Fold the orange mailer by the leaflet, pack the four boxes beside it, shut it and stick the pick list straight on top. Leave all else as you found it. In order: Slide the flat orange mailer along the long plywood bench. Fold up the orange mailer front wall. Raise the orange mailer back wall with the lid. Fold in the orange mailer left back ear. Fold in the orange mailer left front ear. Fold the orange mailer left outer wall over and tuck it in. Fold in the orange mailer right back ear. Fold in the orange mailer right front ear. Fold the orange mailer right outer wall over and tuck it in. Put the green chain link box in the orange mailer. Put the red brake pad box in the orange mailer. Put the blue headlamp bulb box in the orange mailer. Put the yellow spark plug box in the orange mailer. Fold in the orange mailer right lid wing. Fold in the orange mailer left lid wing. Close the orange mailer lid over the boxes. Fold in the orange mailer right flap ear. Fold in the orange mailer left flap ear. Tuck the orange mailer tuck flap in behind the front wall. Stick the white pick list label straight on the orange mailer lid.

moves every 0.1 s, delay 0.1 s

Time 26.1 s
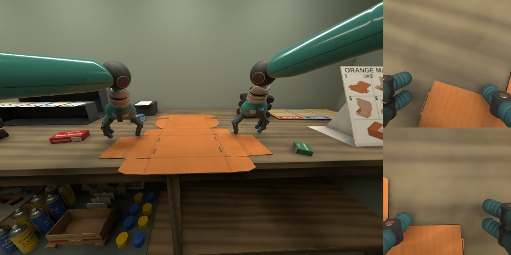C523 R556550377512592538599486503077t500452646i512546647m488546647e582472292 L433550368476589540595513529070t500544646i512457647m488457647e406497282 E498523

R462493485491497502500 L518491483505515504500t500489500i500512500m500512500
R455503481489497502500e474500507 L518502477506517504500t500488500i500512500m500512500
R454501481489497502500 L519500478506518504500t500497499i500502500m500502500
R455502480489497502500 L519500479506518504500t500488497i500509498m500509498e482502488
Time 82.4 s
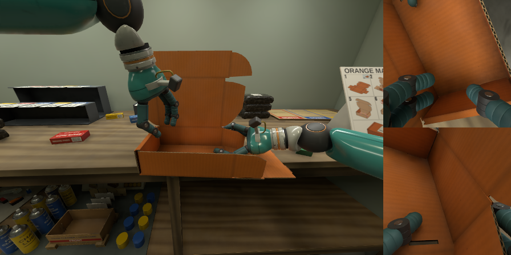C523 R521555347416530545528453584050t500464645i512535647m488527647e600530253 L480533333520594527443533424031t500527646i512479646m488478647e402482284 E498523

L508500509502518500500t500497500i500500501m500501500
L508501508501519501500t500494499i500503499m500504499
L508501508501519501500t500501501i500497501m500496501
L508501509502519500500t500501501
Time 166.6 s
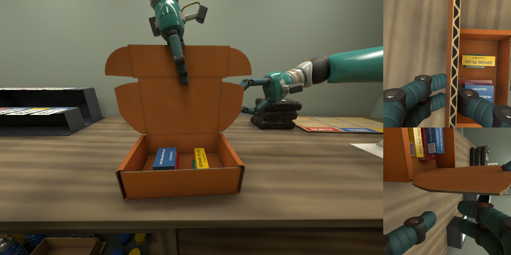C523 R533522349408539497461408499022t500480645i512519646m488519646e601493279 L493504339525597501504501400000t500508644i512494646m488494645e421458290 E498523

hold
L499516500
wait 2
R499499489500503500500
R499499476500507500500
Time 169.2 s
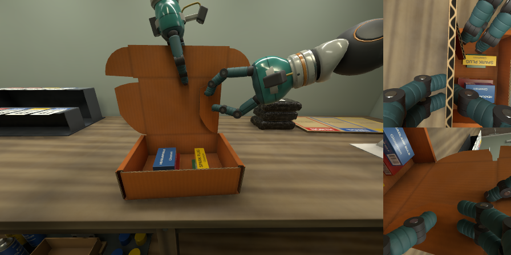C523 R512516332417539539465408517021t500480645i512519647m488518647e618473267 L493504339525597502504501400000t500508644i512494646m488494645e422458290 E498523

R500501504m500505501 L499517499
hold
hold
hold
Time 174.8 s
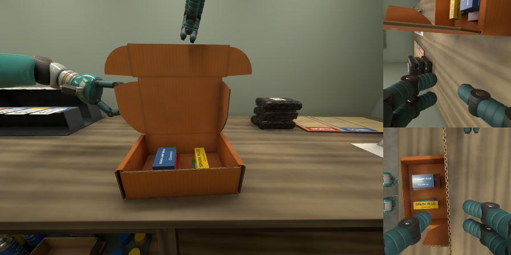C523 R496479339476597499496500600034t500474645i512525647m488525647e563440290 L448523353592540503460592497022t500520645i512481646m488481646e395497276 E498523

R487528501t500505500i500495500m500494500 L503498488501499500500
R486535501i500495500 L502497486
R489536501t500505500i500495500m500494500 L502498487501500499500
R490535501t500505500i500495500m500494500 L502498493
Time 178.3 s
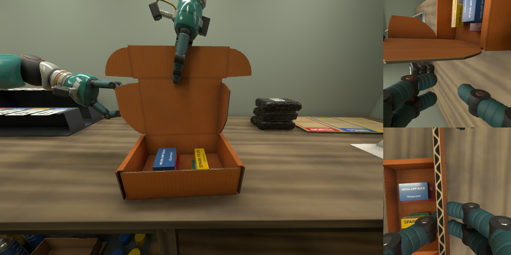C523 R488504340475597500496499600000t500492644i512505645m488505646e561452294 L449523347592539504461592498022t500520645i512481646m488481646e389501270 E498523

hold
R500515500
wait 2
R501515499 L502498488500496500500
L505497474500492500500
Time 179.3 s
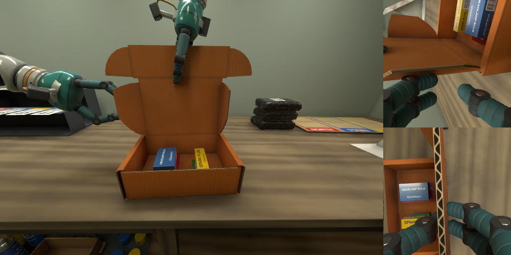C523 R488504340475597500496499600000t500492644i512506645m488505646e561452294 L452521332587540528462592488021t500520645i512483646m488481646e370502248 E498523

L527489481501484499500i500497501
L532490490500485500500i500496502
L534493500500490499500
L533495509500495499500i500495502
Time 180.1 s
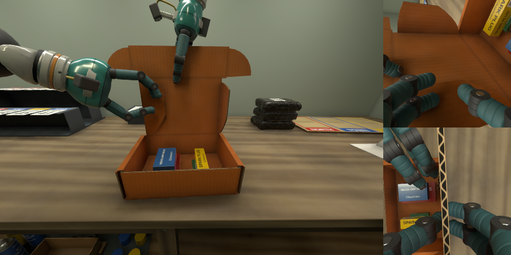C523 R488504341475597501496498600000t500493643i512507645m488506646e561452294 L473516331580539546467592480020t500520645i512480647m488486644e370494253 E498523

Lm500492503
R501516497498499499500 Lm500490504
Lm500489504
R500517498 Lm500488504
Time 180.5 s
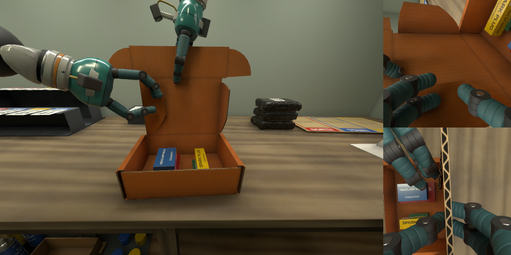C523 R488504341475597501496498600000t500494643i512507645m488507647e561452294 L473516332580539547467592480020t500520645i512480647m488485645e371494254 E498523

Lm500487504
L498500502t500505500i500496500m500482504
R501515498 L488499491t500513500i500488500m500470503
R501513498 L476498481t500513500i500487500m500469502
R501512498 L464500481499501500500m500477499
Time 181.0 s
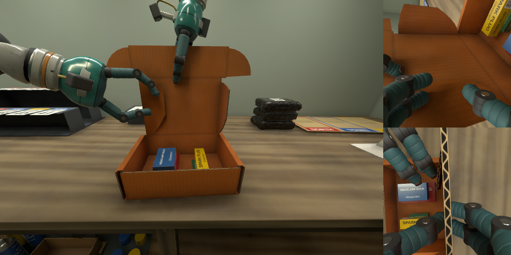C523 R488504340475597500496499600000t500493643i512507645m488507647e561452294 L468516327579539547467592480047t500531645i512471647m488462648e367492248 E498523

R501510499 L457502487499503501500
R501509500 L454504492499507502500m500499499
R501507500 L456505492499511502500m500512500
R501505500 L469503481499514504500m500515500
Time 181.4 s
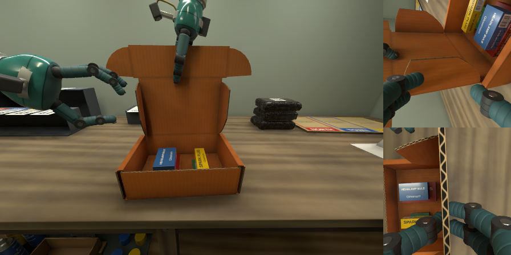C523 R488504340475597500496499600000t500493643i512507645m488507647e561452294 L451517323582541541463591482057t500534645i512467647m488452647e362491238 E498523

R501504498500500499500 L482501468498516507500
R501505489507500500500 L489500461498516509500e492481486
R502507479515500500500 L490501460497515509500m500503500e492477487
R503508473518500501500 L491501459497515509500
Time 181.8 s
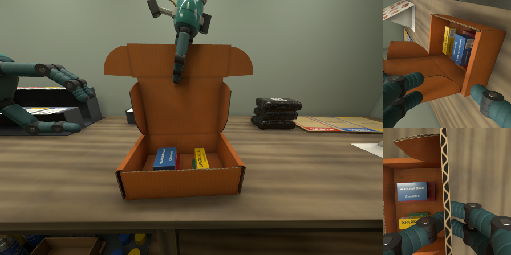C523 R489503336475596511496487599000t500493643i512507645m488507647e567449293 L442517306583552519449586491051t500534645i512467647m488466647e358485229 E498523

R503510472518500501500 L491501459497515509500
R503512473518500501500 L491500460498515509500
R503514474518500501500t500521489i500482492m500479489e513490493 L492500463498515509500
R503516474518500501500 L495501477498510506500
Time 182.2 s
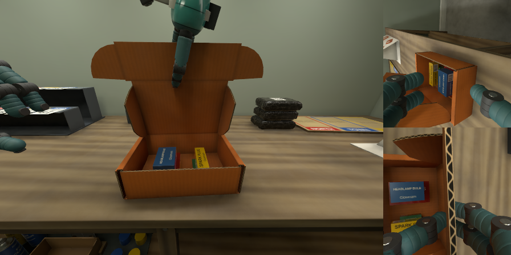C523 R489506325474589538496459591000t500493643i512507646m488507647e576444289 L438517288578563500437578502050t500534645i512467647m488467647e356476223 E498523

R503516477516500501500 L498501492
R502512486509500501500
R501507495503500500500
hold
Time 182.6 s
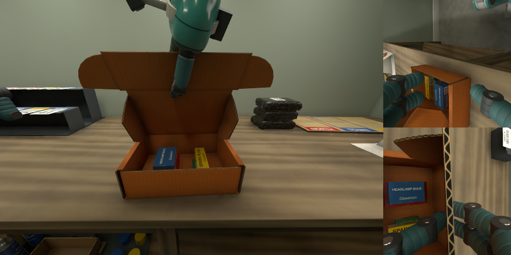C523 R489509319473581552496445583000t500493644i512507646m488507647e577443289 L438517286576564497436576503050t500534645i512467647m488467647e356475223 E498523

hold
R501502500t500516491i500486493m500484492
R500501500t500506498i500495498m500494498
R500500501t500499500i500501500m500501500
R500498498499500500500t500498500i500502500m500502500
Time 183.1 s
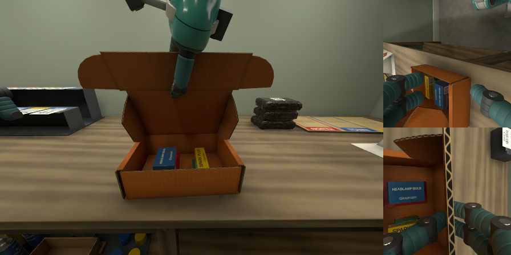C523 R489509319473581552496445583000t500493644i512508646m488508648e577443289 L438517286576564497436577503050t500534645i512467647m488467647e356475223 E498523

R497488486496500500500t500497500i500503500m500503500
R495478474492500499500t500496499i500503499m500503499 L500501500
R497478474487500498500t500487501i500512500m500513499
R501485481483500498500t500479501i500520499m500518497
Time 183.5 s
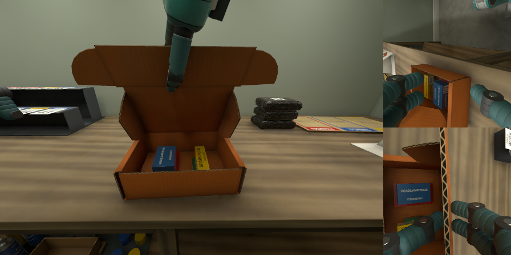C523 R488502311474585545496452588007t500489644i512513646m488513648e576438287 L438517286576564497436577503050t500534645i512467647m488467647e356475223 E498523

R503490487481500499500t500480501i500523499m500526497
R505493490481499499500i500515500m500521497e504501499
R510499490482496497500i500505500m500515497e506504500
R515504489484492496500m500502500
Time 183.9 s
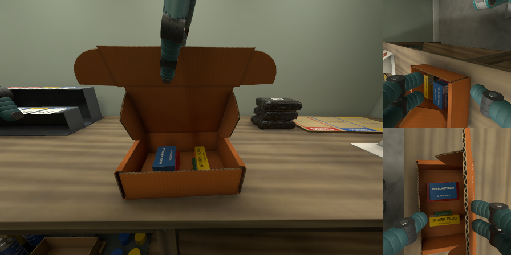C523 R490498305475595520494478597054t500467645i512537646m488540645e578438286 L438517286576564497436577503050t500534645i512467647m488467647e356475223 E498523

R518508490485489496500i500496500m500493502
R520509491486488496500m500491502
R520511490486488496500i500495500
R518512490486487496500m500496501
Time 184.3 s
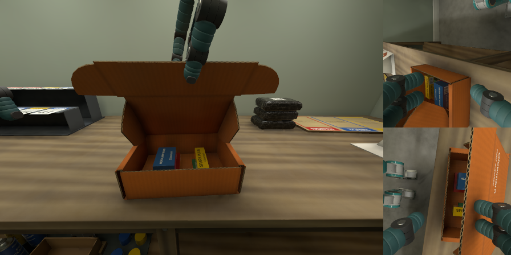C523 R498501300479598495477501597052t500466645i512536646m488536646e583444287 L438517286576564497436577503050t500534645i512467647m488467647e356475223 E498523

R515513493487486497500i500496500
R511514495489485499500
R509515496490484500500i500497500
R508516496490484500500
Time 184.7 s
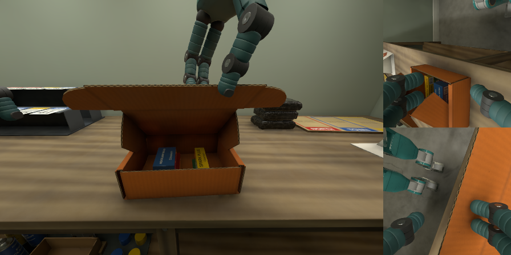C523 R504507296485595473457518588049t500466645i512532647m488534647e583452289 L438517286576564497436576503050t500534645i512467647m488467647e356475223 E498523

R507516497490484500500i500499500m500499500
R507516497491483500500
R509518500496483501500i500501500e495511503
R512520503501483501500
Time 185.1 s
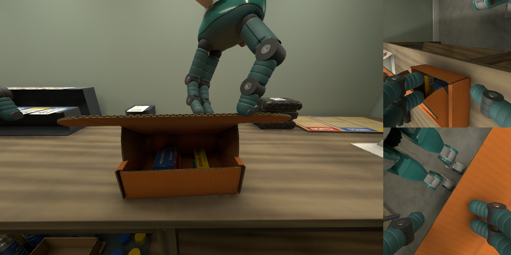C523 R507514294493590457436529571048t500466645i512531647m488533647e580459291 L438517286576564497436576503050t500534645i512467647m488467647e356475223 E498523

R514520506506484502500
R514522507510485503500i500501500m500501500
R514521509512486503500
R514521509512486503500
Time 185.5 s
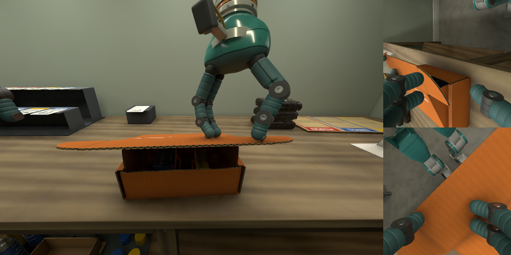C523 R513523297499594467420519557049t500466645i512532647m488533646e583462291 L438517286576564497436577503050t500534645i512467647m488467647e356476223 E498523

R514522508513487503500
R512523506514489502500 L504501501
R508524501516493501500 L521507505
R503524496516497501500 L539514509
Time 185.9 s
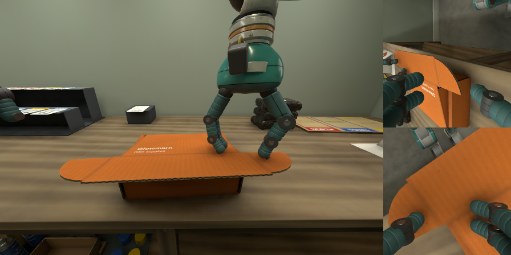C523 R519533301501599487410507544049t500466645i512533646m488533646e590464288 L439518287576564497436576503050t500534645i512467647m488467647e357479226 E498523

R500515496510500501500 L548517511e512530536
Re501498500 L546515510e514525535
R500501500501500500500 L529509506
Ri500501500
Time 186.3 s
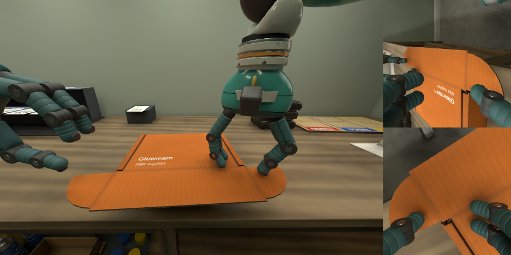C523 R519538300500600499410501543049t500466645i512533646m488533646e591464288 L459524290577564496436577503050t500534645i512467647m488467647e362489239 E498523

hold
hold
hold
hold
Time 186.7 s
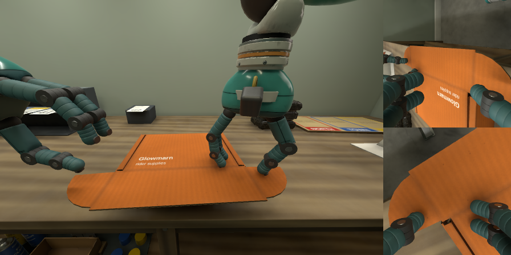C523 R519538300500600499410501543049t500466645i512533646m488533646e591464288 L459524291576564497436577503050t500534645i512467647m488467647e362490239 E498523

hold
R500501500i500501501
hold
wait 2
R502503499503500506500 L499513499
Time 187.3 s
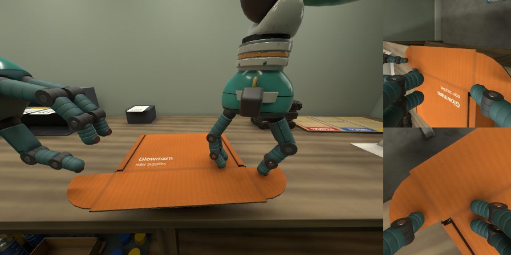C523 R519538300500600499410501543049t500466645i512533647m488533646e591464288 L459524291576564497436577503050t500534645i512467647m488467647e362490239 E498523

R504506498506500513500 L499524497
R506507498507500516500 L500522497
R505505498507500516500i500499499 L500514499
R503506499506500515500t500498501 L499511500
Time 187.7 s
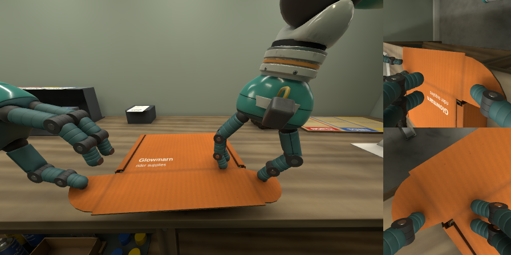C523 R521540299480597509412478542049t500467645i512534647m488533646e604468280 L459533290577564497436577503050t500534645i512467647m488467647e362494238 E498523

R502507499506500515500 L500511500
R501506499507500516500t500498501 L502511500
R501505499507500516500 L503511500
R501506500507500516500 L504510500t500502501
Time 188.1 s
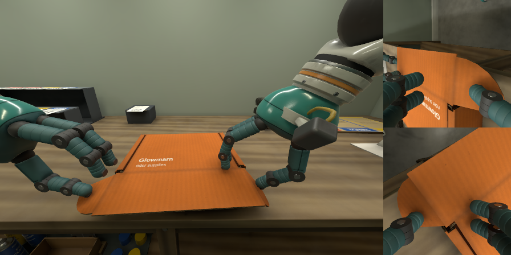C523 R521542299459589519419455538050t500465646i512533646m488533646e615472270 L460537290576564497436577503049t500533645i512467647m488467647e363496238 E498523

R500506500507501516500 L506509500
R499505500507501516500 L507509501t500503501
R500505500507500516500 L508508501
R500505500507500515500 L509506501
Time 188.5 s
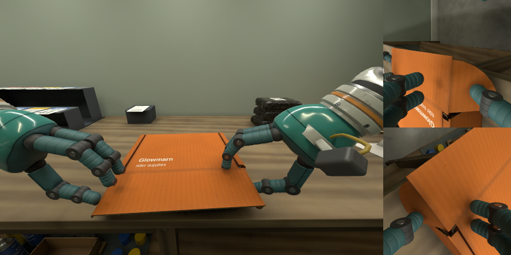C523 R521544299440575528433434533051t500465646i512533646m488533646e623477260 L462541290576565497436576503050t500534646i512467647m488467647e365499239 E498523

R500504501507500514500 L509505500
R500503501504500509500t500501500 L506503500
hold
hold
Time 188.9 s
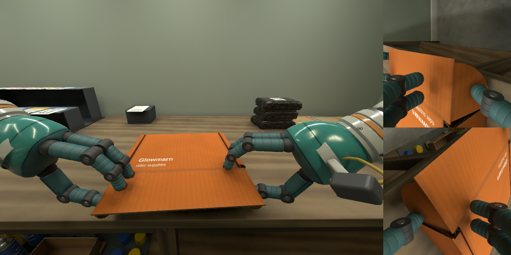C523 R521545299431564532442424528051t500465646i512533646m488533646e625481255 L465542290576565497435576502051t500535646i512467647m488467647e366501240 E498523

R499500500
hold
R499500500500500501500t500502499 L500501500500500499500t500499500
R499501500501500502500 L501503500500500494500
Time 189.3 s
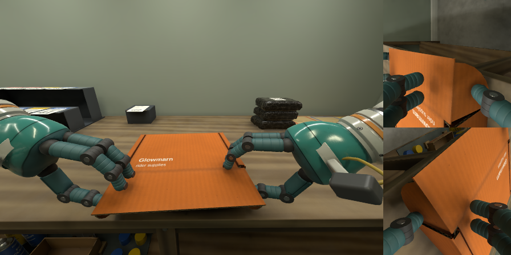C523 R520545299430564532442423528051t500465646i512533646m488533646e626481255 L465542290577564497436577503051t500535646i512467647m488467647e366501240 E498523

R500501500502500503500 L502504500500500490500
R500501500 L501503500500500492500
Rt500501500 Lt500499499
hold
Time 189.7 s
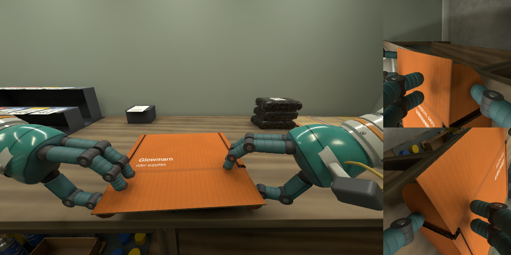C523 R520546299429562533444421527049t500466645i512533646m488533646e626482254 L465543290583556497444583503051t500535646i512467647m488467647e366505237 E498523

hold
L500505500
R500500500499500499500 L500508500
L501506500
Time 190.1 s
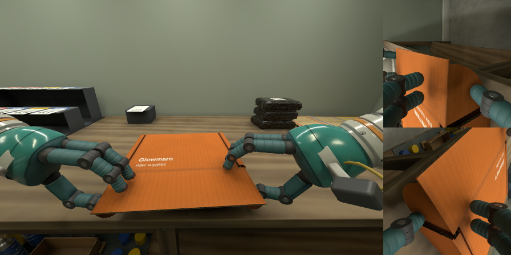C523 R520546299429562533444422527049t500467645i512533646m488533646e626482254 L465545290583556497444583502050t500534645i512467647m488467647e366506237 E498523

Rt500500501 L501502500t500500501
L500501500
hold
hold
R499500500500500499500 L500500500500500503500e499492505
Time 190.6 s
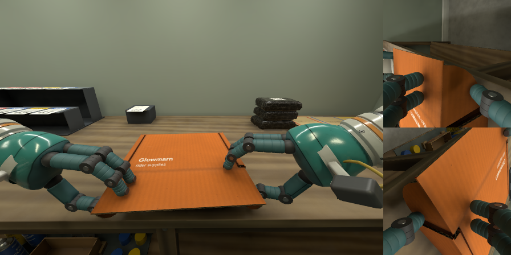C523 R520546299429563533444422527049t500466646i512533646m488533646e626482254 L465545290583556497444583503050t500534646i512467647m488467647e367507237 E498523

R500500500499500498500 L499500500500500506500
Rt500499500
L500500500500500502500
R499500500 L500500500
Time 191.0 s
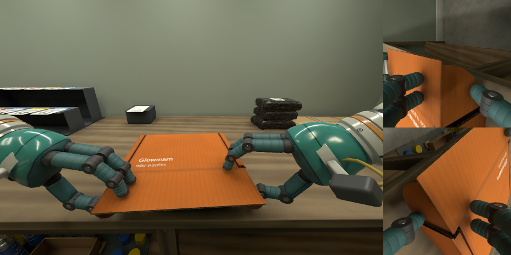C523 R521546299431564532442423528050t500466646i512533646m488533646e625481255 L465546290579561497439580503050t500534646i512467647m488467647e366504239 E498523

hold
hold
Rt500500499
R500500500 Lm500500499
Rt500501499 L500500500t500500499
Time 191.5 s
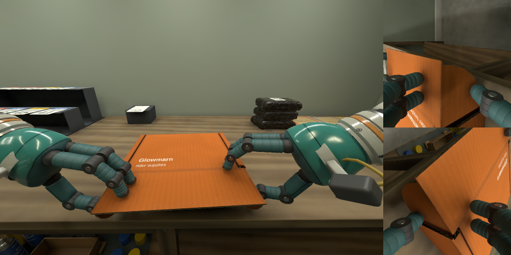C523 R520546299431564532442423528051t500465645i512533646m488533646e625481255 L465546290579561497439579503050t500534646i512467647m488467647e366503239 E498523

Rt500501500
hold
Lm500501500
hold
